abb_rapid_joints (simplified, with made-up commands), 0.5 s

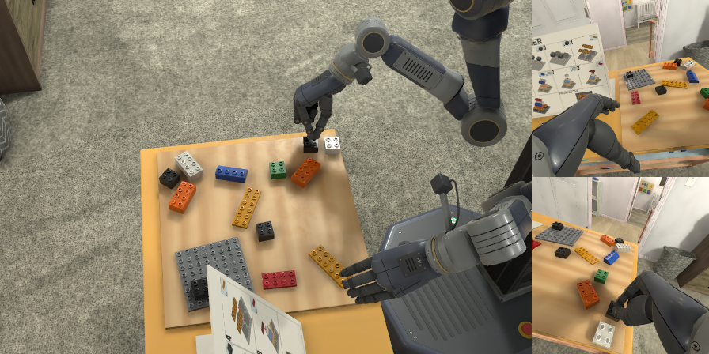R joints 80 -16 -49 129 14 -84 -5, 387 -242 54, 14 34 -93, 93 -36 0, 0, tips 15 38 125, 17 49 125, 6 43 72, -10 41 64, -21 39 58. L joints -56 24 68 124 7 -101 -4, 430 120 119, 0 -43 -91, -100 -1 0, 96, tips 15 12 123, 21 -106 124, 4 -106 125, -13 -107 122, -28 -104 102. Torso joints 492. Base. Camera 799 536 1103, -21 -55 -81, -93 37 0
T_ROB_R: MoveAbsJ [80.0,-16.1,-48.6,128.6,14.1,-84.4,-4.9], v10, fine, tool0;
T_ROB_R: g_MoveTo 0.0;
T_ROB_R: Set_thumb [14.7,38.1,124.8];
T_ROB_R: Set_index [17.1,49.4,124.9];
T_ROB_R: Set_middle [6.4,43.3,72.4];
T_ROB_R: Set_ring [-10.0,40.6,63.9];
T_ROB_R: Set_little [-21.2,39.4,58.0];
T_ROB_L: MoveAbsJ [-56.3,23.9,67.8,124.3,7.4,-100.5,-3.5], v10, fine, tool0;
T_ROB_L: g_MoveTo 96.0;
T_ROB_L: Set_thumb [15.0,12.0,123.1];
T_ROB_L: Set_index [21.1,-105.7,124.2];
T_ROB_L: Set_middle [4.0,-106.2,125.3];
T_ROB_L: Set_ring [-12.6,-106.9,121.5];
T_ROB_L: Set_little [-28.2,-104.4,102.2];
Set_torso [491.6];
Set_base [0.0,0.0,0.0];

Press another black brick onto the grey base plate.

T_ROB_R: MoveAbsJ [79.8,-16.5,-48.2,127.8,13.9,-83.4,-5.7], v10, fine, tool0;
T_ROB_R: Set_thumb [14.7,41.5,123.8];
T_ROB_R: Set_index [17.1,49.9,124.8];
T_ROB_R: Set_middle [6.4,43.4,72.4];
T_ROB_R: Set_ring [-10.0,40.5,64.6];
T_ROB_R: Set_little [-20.5,39.7,58.6];
